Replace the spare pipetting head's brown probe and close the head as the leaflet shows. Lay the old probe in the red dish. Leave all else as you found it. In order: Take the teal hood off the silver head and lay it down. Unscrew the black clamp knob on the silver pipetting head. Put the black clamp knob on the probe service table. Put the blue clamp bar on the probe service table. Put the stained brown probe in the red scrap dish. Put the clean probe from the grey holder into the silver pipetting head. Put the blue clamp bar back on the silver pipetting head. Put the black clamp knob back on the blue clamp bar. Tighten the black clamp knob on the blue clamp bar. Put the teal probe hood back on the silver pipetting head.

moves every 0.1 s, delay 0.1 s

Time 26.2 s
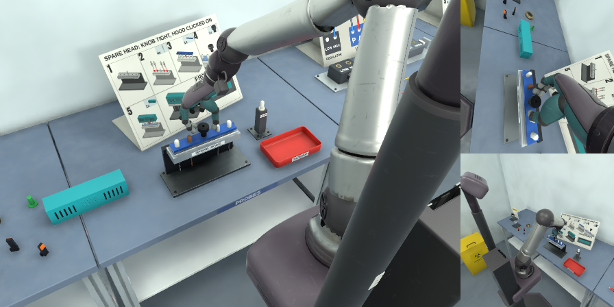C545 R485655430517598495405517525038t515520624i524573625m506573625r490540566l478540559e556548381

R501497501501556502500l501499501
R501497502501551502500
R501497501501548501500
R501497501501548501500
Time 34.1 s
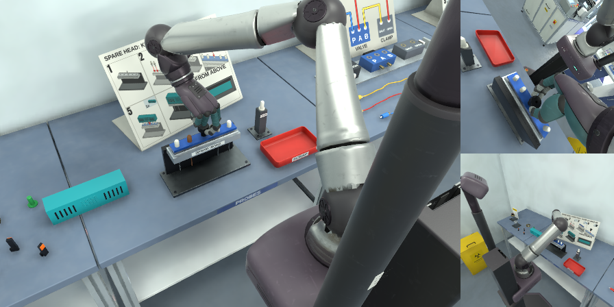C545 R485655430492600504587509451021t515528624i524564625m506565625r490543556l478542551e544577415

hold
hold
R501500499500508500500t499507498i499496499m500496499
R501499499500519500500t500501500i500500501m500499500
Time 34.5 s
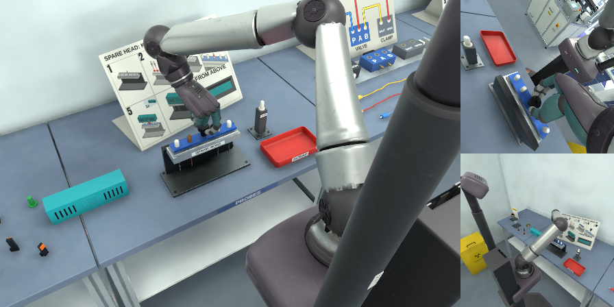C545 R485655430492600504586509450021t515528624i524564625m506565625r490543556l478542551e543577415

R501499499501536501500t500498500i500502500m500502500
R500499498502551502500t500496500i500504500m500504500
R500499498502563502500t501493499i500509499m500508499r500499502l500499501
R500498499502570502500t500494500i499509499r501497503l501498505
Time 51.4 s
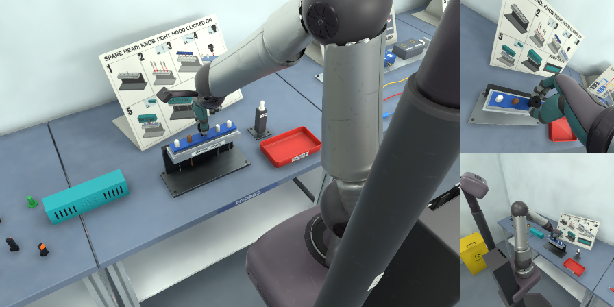C545 R484655430500600499470501595021t515527624i524563626m506565625r490543556l478542551e537543356

R503499499500472501500
R503499500501476501500
R502500500501478500500e523500519
R502500500500479500500
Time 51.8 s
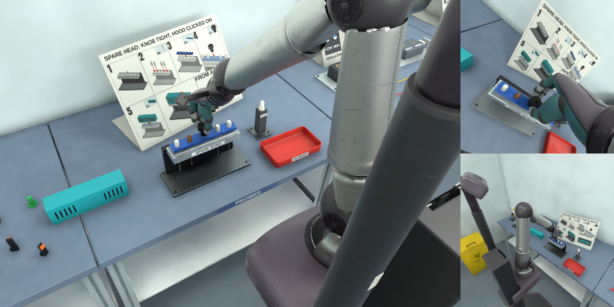C545 R484655430500600500442500581021t515527624i524563626m506565625r490543556l478542551e545543361

R502500500500479500500e527503524
R502499500499479501500
R502500500500477501500e531507528
R502500500499471501500
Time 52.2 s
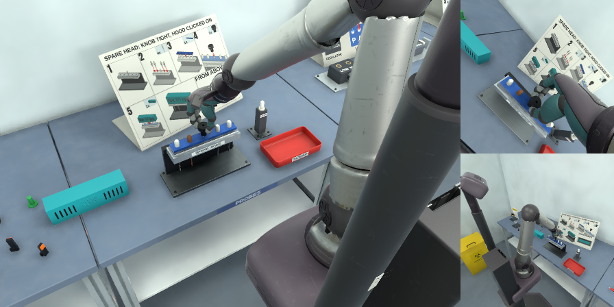C545 R484655430501600500423500564021t515527624i524563626m506564625r490543556l478542551e555544370

R502500500499465501500e542517542
R502499500499460501500
R502499500500452501500
R502499500500442501500
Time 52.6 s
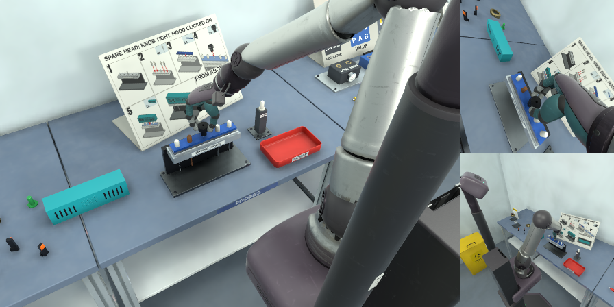C545 R484655430501600500403501524021t515527624i524563626m506564625r490543556l478542551e569551385

R502499500499434501500
R502499500499429501500t499512497
R502499500499428501500
R501499500499428501500
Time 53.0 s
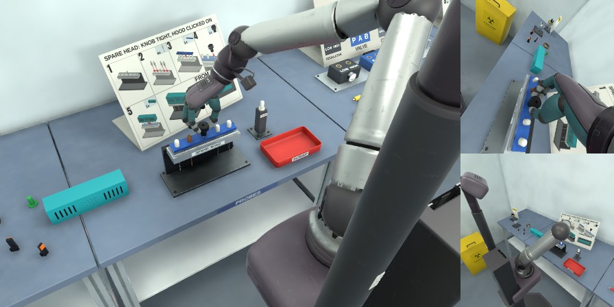C545 R484655430500600501416500446021t515527624i524563626m506564625r490543556l478542551e575568406

R501499500499428500500
R501499500500428500500
R501499500500428499500
R501499500500428499500
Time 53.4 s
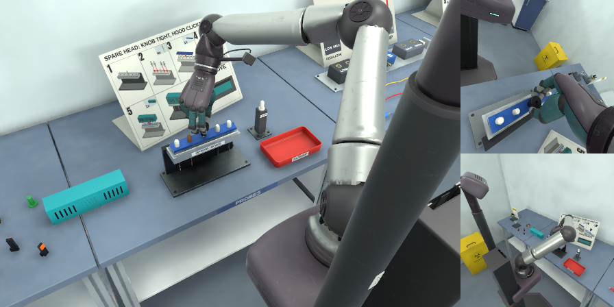C545 R485655430499600501485501401021t514527624i524563626m506565625r490543556l478542551e562582419

R500499500500428499500
R500499499500428499500
R500499499500435498500
R500498499500444498500e473504499
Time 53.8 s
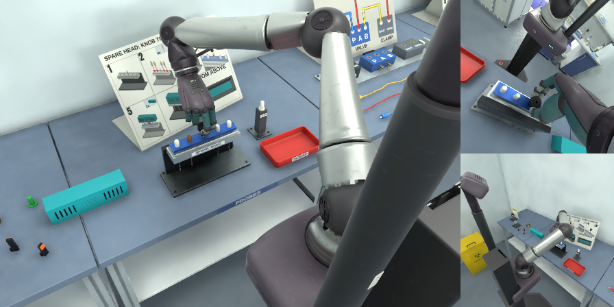C545 R485655430498600500563501422021t514528624i524563626m506565625r490543556l478542551e546586421

R501497499500460499500
R501497499500475499500
R501497499500488499500
hold
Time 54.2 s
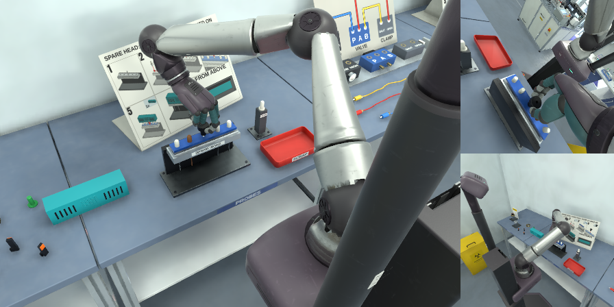C545 R484654430500600500587500451021t513527624i524563626m506565625r490543556l478542551e542586421

hold
hold
R501497499500502500500
R501494499500505500500
R501489499500510500500
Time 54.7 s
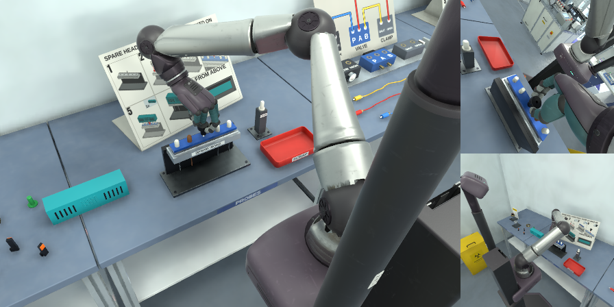C545 R484654430500600500587500451021t513527624i524563626m506565625r490543556l478542551e542586421

R501485499500517500500e503492495
R501480499500529501500
R500477499500541501500
R497477498500554500500t502512497
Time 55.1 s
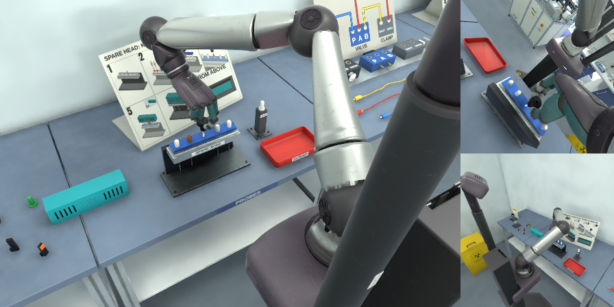C545 R484649430500600500573500431021t513527624i524563626m506565625r490543556l478542551e545583419

R491480497500564500500
R482488493499570500500
R473494490499573501500
R466500488499573501500e530477484
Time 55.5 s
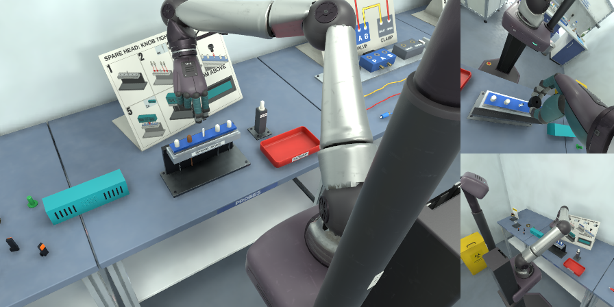C545 R480643429500600501507501400021t514527624i524563626m506565625r490543556l478542551e553577416

R463503487500574501500e527471477
R462504486500574501500e520464468
R461504486500574501500
R461505486500574501500
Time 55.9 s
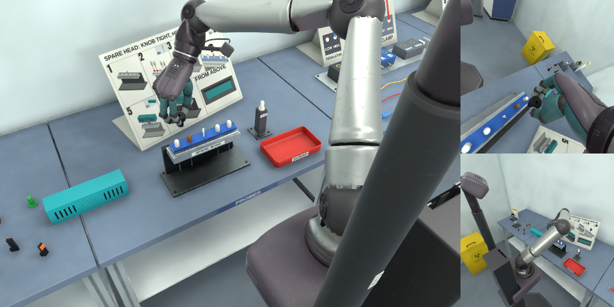C545 R467644424501600500428501431021t514527624i524563626m506565625r490543556l478542551e560565406

R462505486500572501500
R468505488501562502500
R474503490502551502500
R479502492502543502500e461477448
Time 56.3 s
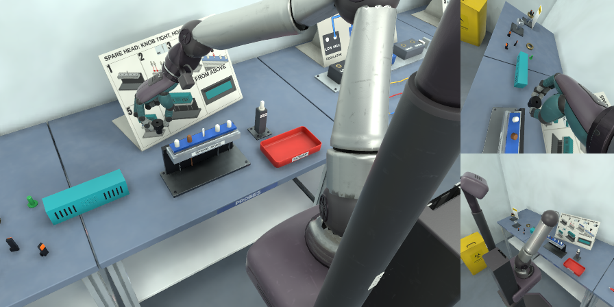C545 R455646420502600499400502504021t514527624i524563626m506565625r490543556l478542551e550551387

R480501493502539501500e461484452
R481501493501537501500e461489456
R481502492501536501500e461494459
R482502492501535500500e461498463
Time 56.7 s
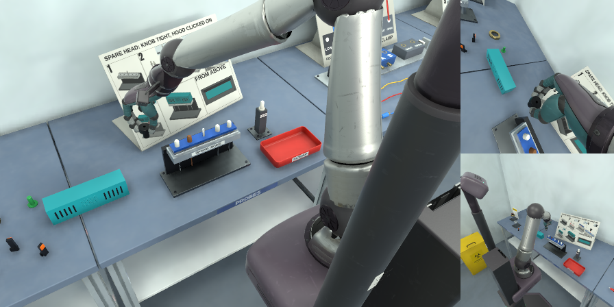C545 R447647418500600498413501549021t514527624i524563626m506565625r490543556l478542551e537547372

R482508493501534500500e459503467
R483520494502533500500
R486535495502528500500
R491550496502518500500t503513497m501494499
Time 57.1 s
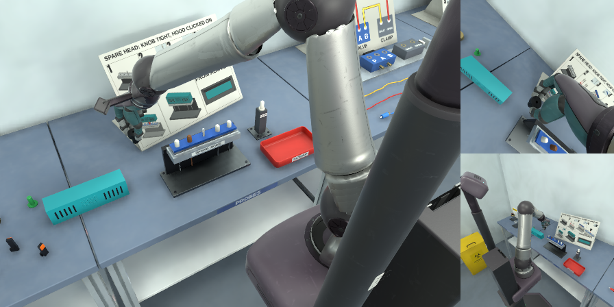C545 R441652416500600498440501580021t514527624i524563626m506565625r490543556l478542551e522549362

R497561498
R500567499
R502565499
R502557499
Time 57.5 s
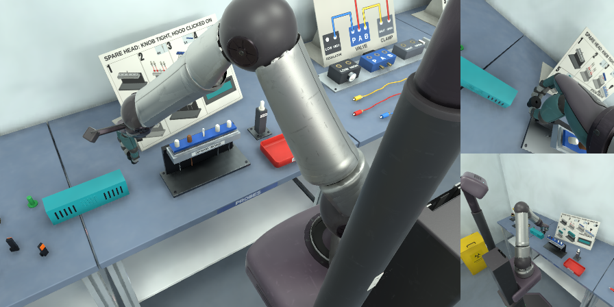C545 R439673415500600499449500586021t515527624i524563626m507565626r490543556l478542551e504559358

R502545499
R502531499
R501519499
R501510500
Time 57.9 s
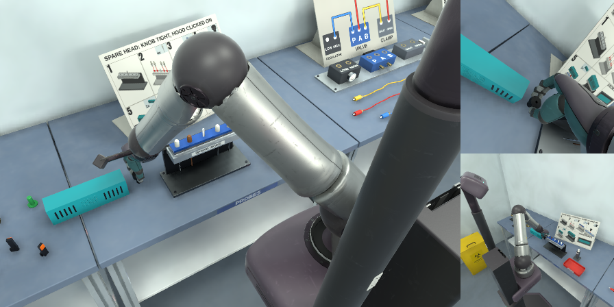C545 R439688415500600500449500586021t515527624i524563626m507565626r490543556l478542551e494567352

R501505500
hold
hold
hold
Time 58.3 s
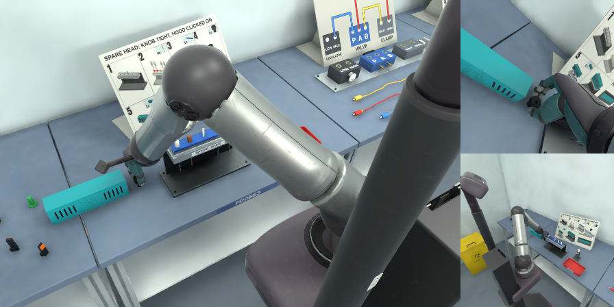C545 R439690415500600500449500586021t515527624i524563626m507565626r490543556l478542551e492569352

Rt501511497m500496498
Rt500505499i499497499m500498499
Rt500499500i500501500m500501500
Rt500497500i500503500m500503500
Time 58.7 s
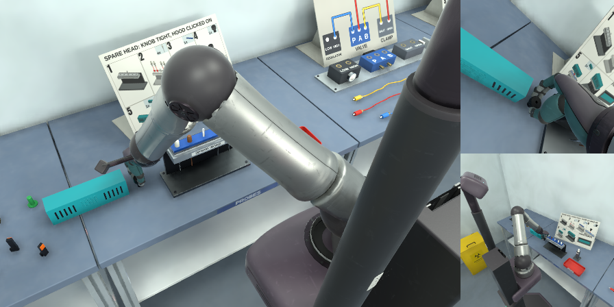C545 R439690415500600500449500586023t515526624i524563626m507565626r490543556l478542551e492569352

Rt500496500i500505500m500505500
Rt500490500i500513500m500511500r500499504l500499503
Rt500493500i500510500m500509500
Rt501496500m499505499r500498507l501498506
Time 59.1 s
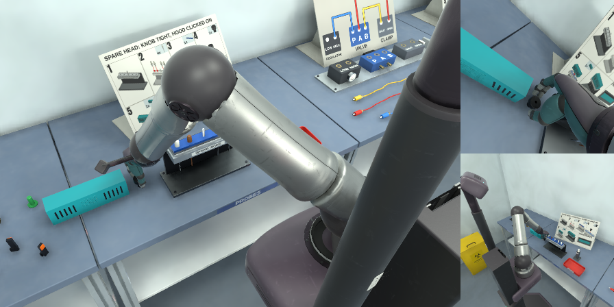C545 R439690415500600500449500586041t514518624i524574626m507575626r490542559l478541553e492569352

Rl500499504
Rr500501503l500500503
Rr500500502l500500502
R501497500r500500502
R501494500r500499502
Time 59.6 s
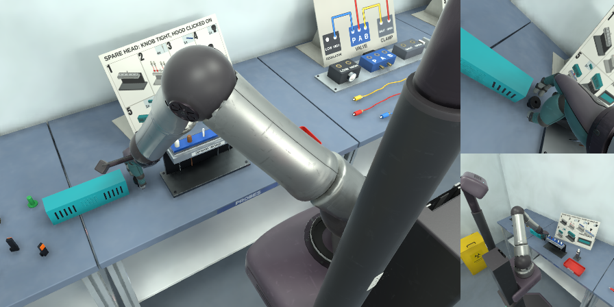C545 R439690415500600500449500586043t515518624i524576626m506576625r490541564l478540558e492569352

R502485500l501500501
R502475499
R501462499
R501451500l500499501
